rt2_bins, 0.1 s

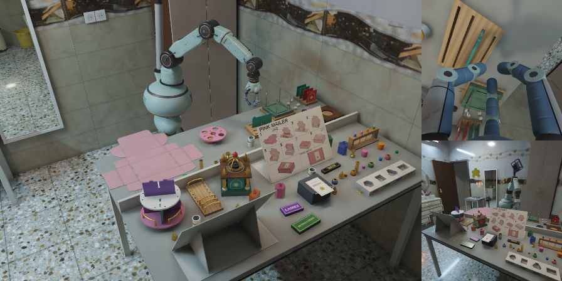R 396 -446 173, -1 2 -100, -17 99 2, 21, tips 0 -18 146, 16 9 146, -16 9 146. Base. Camera -325 -2345 1271, 19 81 -56, 97 -25 -4

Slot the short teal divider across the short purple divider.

0 129 121 124 128 128 126 219 128 128 128 128 128 128 128 128 128 128 128 128
